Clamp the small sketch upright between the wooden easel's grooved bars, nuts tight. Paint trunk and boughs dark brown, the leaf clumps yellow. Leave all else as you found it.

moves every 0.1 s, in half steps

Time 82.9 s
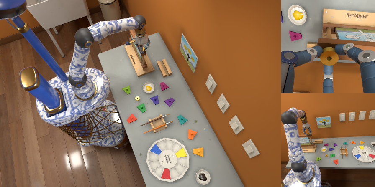C565 R483801469500600499519501598026t500480647i520510647m482510646e415718429

R502498501500606500500i493499498
R502498501500606500500
R503498499498606499500m501499500
R502498501498604499500t500503498m501500500
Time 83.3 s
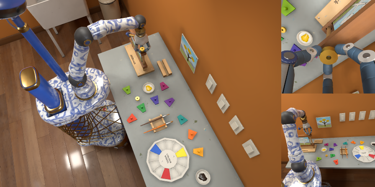C565 R483801469499600499584501555027t500479647i520510647m482510646e414718431

R502498501501604498500i494500498
R503498499501606498500m500501500
R503498499498606499500t500505498i495499498m501500500
R503500499498606499500t500508497i493497497m503498499
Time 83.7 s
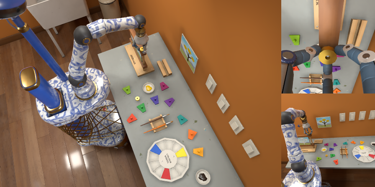C565 R483801469499600499598500479027t500477647i519510647m481510646e413718434

R503500499501606498500t500510496i492496496m505497498
R503498499501606498500m506497497
R503498499498606499500t500509497i493496497m506498498
R503498499498604499500i494495497
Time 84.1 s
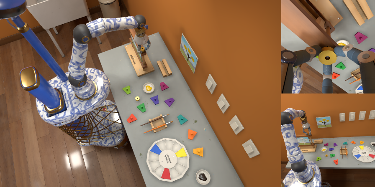C565 R483801469499600499553500415026t500478647i517510646m481509646e412718436

R503498499499606497500
R503498499501606498500
R503498499501606498500t500508497i495495498m505498498
R503498499498606499500t500503499i498498499m502499499
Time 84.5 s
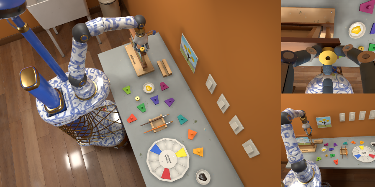C565 R482801469500600500486500401026t500479647i518510646m481510646e411718438

R503498497498606499500t500499500i500499500m500499500
R503498497499604497500t500498500i501500500m499500500
R503500499499604497500t500498500i502501500m499500500
R500500500500548500500t500497500i502502500m499500499
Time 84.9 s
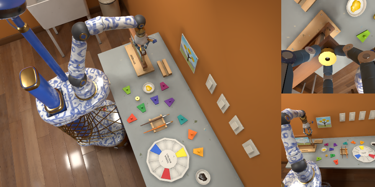C565 R483801469500600499417500444031t500476647i519511646m478512647e410719441

R499500502499462502500t500496500i503502500m498500499
R500500500499408502500t500495500i505503500m496502499
R500500500502390501500
R500500500502388501500m498502500
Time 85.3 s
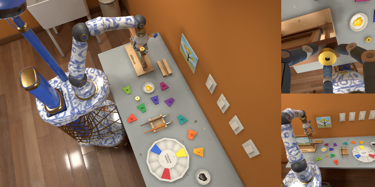C565 R483801469500600500469500405040t500471647i523513646m475513646e411718439

R500500500500390500500i502501500
R500500500500390500500
R500500500501390503500
R501498498501390503500
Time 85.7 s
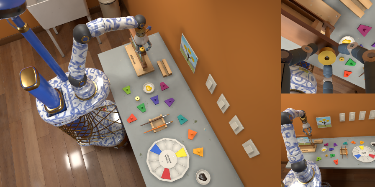C565 R483801469500600499550500413041t500471647i525514646m475514646e412718436

R501500498502390501500
R500500500502392501500
R500500500500390500500
R500500500500390500500
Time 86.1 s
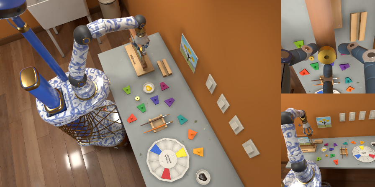C565 R483801469500600500598500479041t500471647i525514646m475514646e413718434

R500498500499390502500
R500500500499392502500
R500500500502390501500
R500500500502390501500
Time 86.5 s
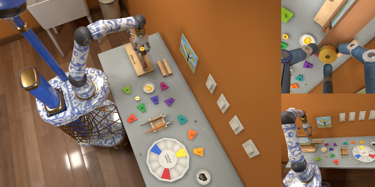C565 R483801469500600499587500549041t500471647i525514646m475514646e414718432

R500500500501390503500
R500500500499390502500
R500500500500390500500
R498498499502390501500
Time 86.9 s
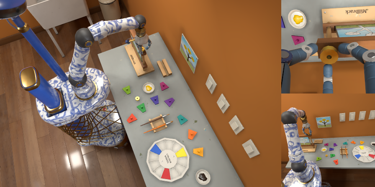C565 R483801469500600499522501598041t500471647i525514646m475514646e415718429

R500500500502392501500
R500500500500390500500
R500500500500390500500
R500498500500390500500
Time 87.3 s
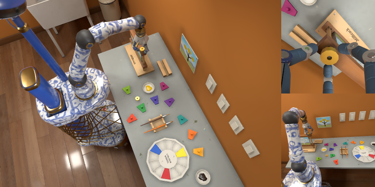C565 R483801469500600500443500582041t500471647i525514646m475514646e417718427

R501498498500390500500
R498500499501390503500
R500500500501390503500t500502499
R500500500502392501500t500507499i496498500m504498500
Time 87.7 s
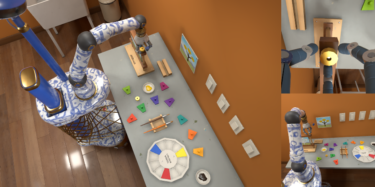C565 R483801469499600500400499502041t500472647i525514646m475514646e419719425

R500500500500392500500
R500500500500418500500t500505500i496498500
R500500500500464500500t500503500i496498500m504498500
Ri497498499m503499499
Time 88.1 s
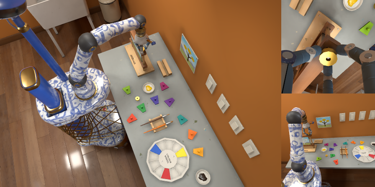C565 R483801469500600499410499457030t500478646i520512647m478512647e420719423

Rt500508497i489493495m512494495
Rt500511495i486492493m515492493
R501498498501528498500t500506497i492496496m510495496
R501498498501572498500t500507497i491495496m511494495
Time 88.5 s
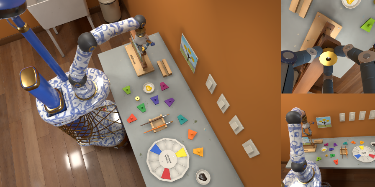C565 R483801469500600499404500472026t500480646i518510645m480512646e419719423

R501498498500600500500i491495495m512493494
R501498498500608500500t500509496i488494494m514491493
R502498501498610499500t500510495i486493493m515490492
R500498500498610499500t500511495i485492492m516489492
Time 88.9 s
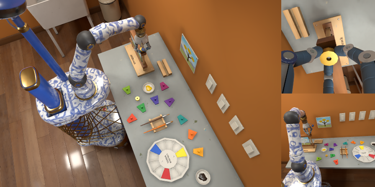C565 R483801469500600499414500551025t500481645i518510645m481512646e418719425

R503498499500610500500i484492492
R503498499500610500500t500510495m515490492
R503498499498610499500m514490492
R502498501498610499500
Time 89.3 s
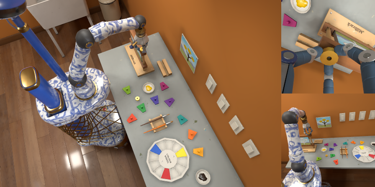C565 R483801469499600500469500595025t500481645i519509645m482511645e416718428

R502498501499610497500i483494492m512490493
R503496499499608497500
R503496499498608499500t500511495i481494491m513490493
R503498499500610500500
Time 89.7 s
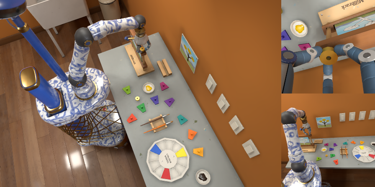C565 R482801469499600499557501582025t500480645i519509645m482510645e415718430

R503498499501610498500t500512494
R504496500499610497500m513492493
R504496500498610499500i481495491
R503498499498610499500
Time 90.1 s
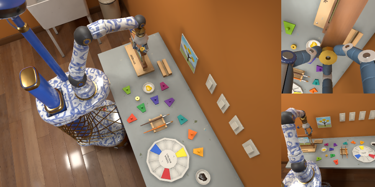C565 R482801469499600499599501513025t500479646i519508645m481509645e414718433

R503496497499608497500
R503496497499608497500
R503496497501610498500
R503496497500610500500
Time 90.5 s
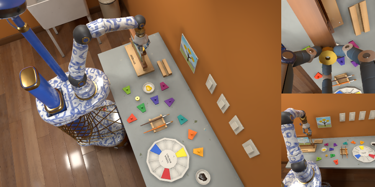C565 R482801469500600500577500436025t500479646i518509645m481508645e412718435

R503496497498608499500t500514493m515493492
R503496497498608499500
R503496497499610497500
R503496497499610497500i484494492
